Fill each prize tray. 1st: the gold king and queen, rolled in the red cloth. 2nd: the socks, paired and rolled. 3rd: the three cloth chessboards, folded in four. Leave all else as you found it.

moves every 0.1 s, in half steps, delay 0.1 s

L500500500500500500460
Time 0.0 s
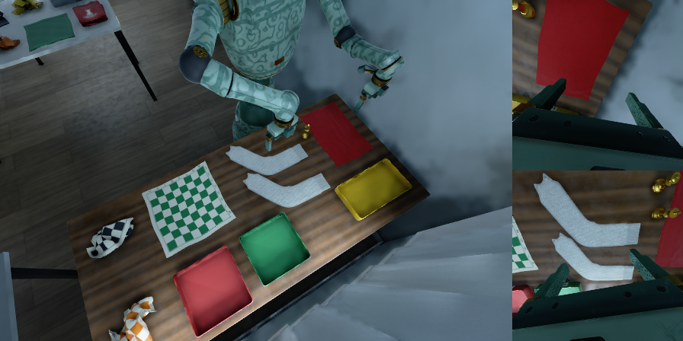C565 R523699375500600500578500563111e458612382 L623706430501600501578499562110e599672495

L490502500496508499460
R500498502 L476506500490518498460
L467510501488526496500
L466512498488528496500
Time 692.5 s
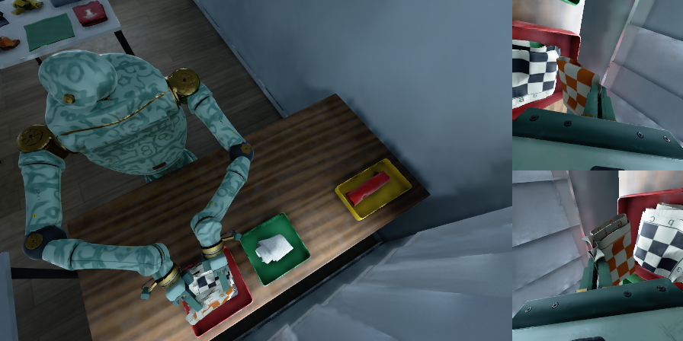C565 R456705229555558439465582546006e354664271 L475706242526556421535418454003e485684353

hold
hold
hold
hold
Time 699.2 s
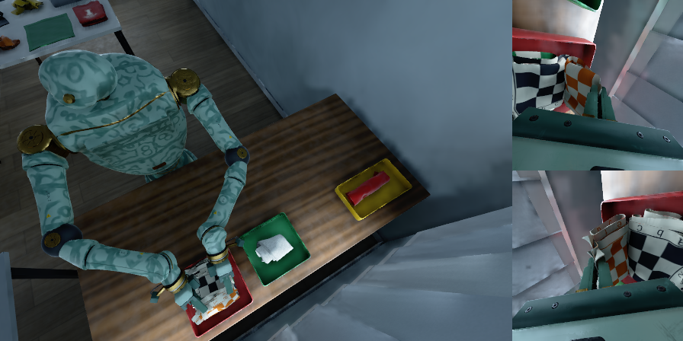C565 R457720227552565445461576552006e359671274 L476721240522563426539424448003e481688351

R486516520517502509500 L490518521517498509500
R486516520517500509500 L490516521517498509500
R486516520516500511500e502488498 L490516523517500509500
R486516520516500511500 L490516523517500509500
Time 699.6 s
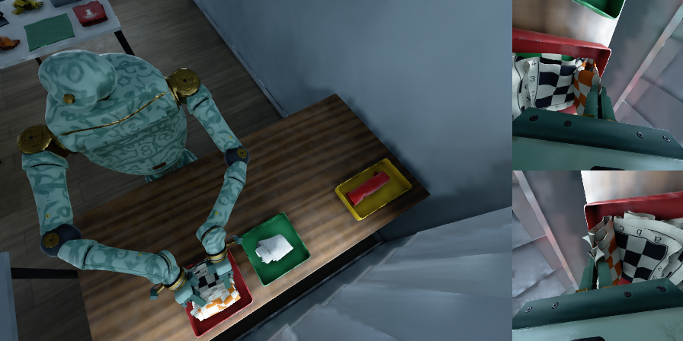C565 R455724231547575453456566561006e359670274 L474725244518573434544434439003e481688351

R488514520517500509500 L490516521515500509500
R486516520517500509500 L490516521515500509500
R484518522515500509500 L488518522517500509500
R486518522515500509500 L488520524517500509500
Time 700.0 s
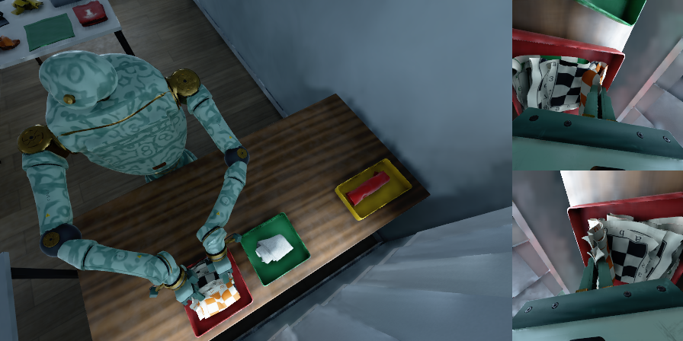C565 R452728236542582462452556568006e360670274 L471729248513581442548444432003e481688350

R486518522515500509500 L488520522515500509500
R486516520513500508500 L490518521513500508500
R491510515509500506500 L493512515
L499504508504500501500
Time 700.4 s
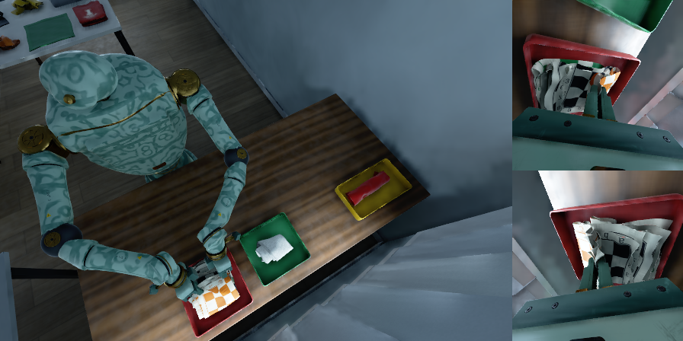C565 R450731239538587469449547572006e360670274 L469733252508586449550452428003e481688351

R498500502
hold
hold
hold
R492504509 L496504510
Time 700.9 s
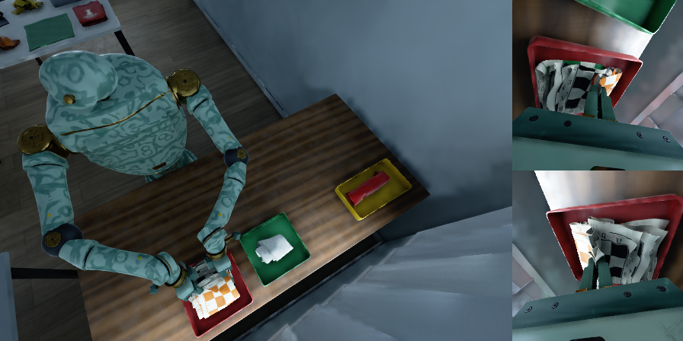C565 R450732240538588470449547572006e360670274 L469733252509586450550453427003e481688350

R487510516502502500500 L491512519502498500500
R486514520 L488516522504498503500
R486514522502500502500 L490514523
R486514522504500503500 L490514523504500501500
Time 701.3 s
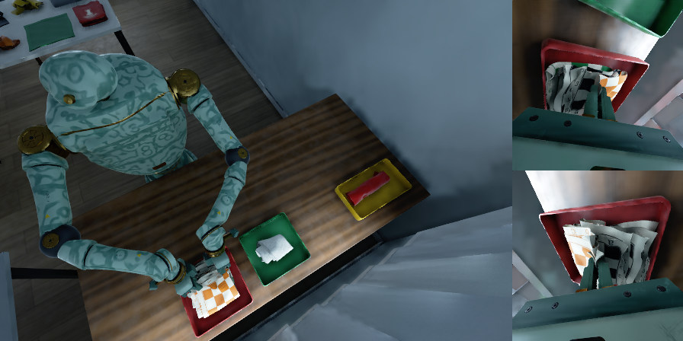C565 R448735243537588471449546573006e357672273 L467736256508587451551454427003e482691353

R486512520504500503500 L490514521504500501500
R490508512 L494510513
hold
hold
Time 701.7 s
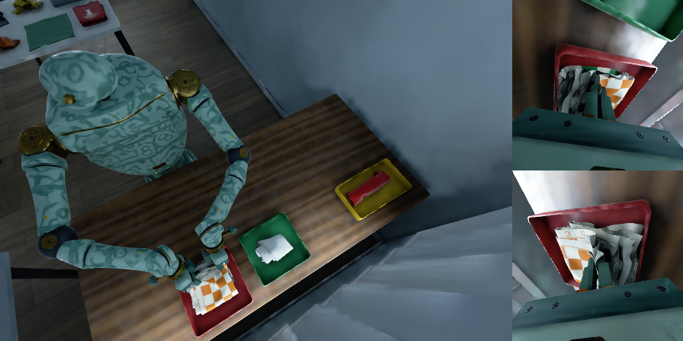C565 R446737246536589472449544574006e356672273 L465738259507588452551456426003e482692354

hold
R497498506508500503516 L499500508508500503516
R494500509513500508500 L496502512513500506500
R497498508509500506500 L495500507509500506500
hold
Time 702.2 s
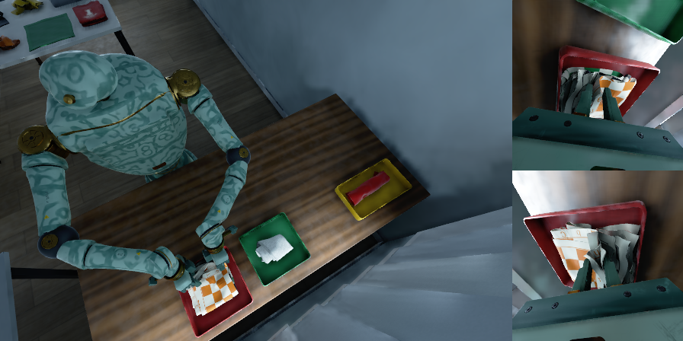C565 R445737247533591476448539576022e357672273 L465738260505590457552461424019e482691353

hold
hold
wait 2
R494496511509500506500 L492494511507500505500
R488492522517500509500 L486492522516500511500
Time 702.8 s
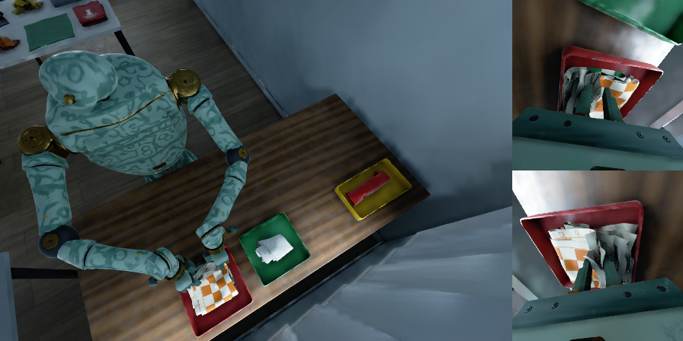C565 R445737247532592478447537577022e358671273 L465738261504591459553463424019e482691353

R486488524519500509500 L486488524518500511500
R486488522517500509500 L486486524517500509500
R488486522511500508500 L488486522511500506500
R488486520505500505500 L491486519506500503500
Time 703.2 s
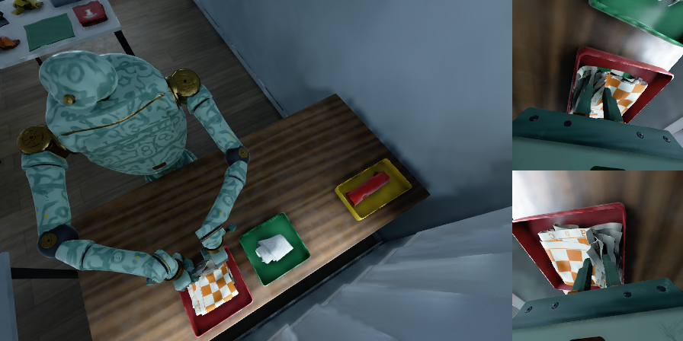C565 R442735252526596490445523581022e358669273 L462736265497595470555477420019e482688352

R492490511 L494490511
R497496504 L497496506502500500500
L500500502
hold
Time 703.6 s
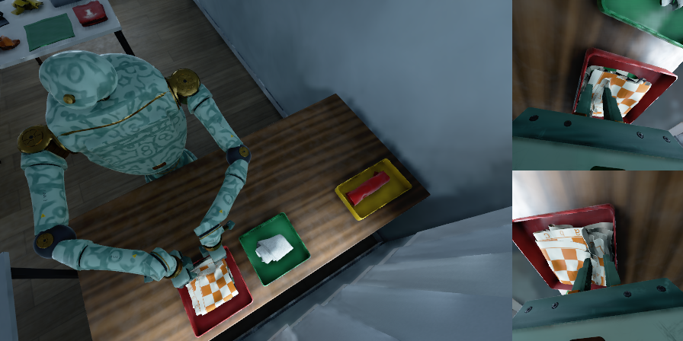C565 R441733254524597491445521581022e357668273 L461734267496596472555479420019e483688352

R500498498500500500486 L500500498500502500488
R502500486498500498500 L506500489498500500500
R508504475496500497500 L512502478494500497500
R509506469494500497500 L515504472492500497500
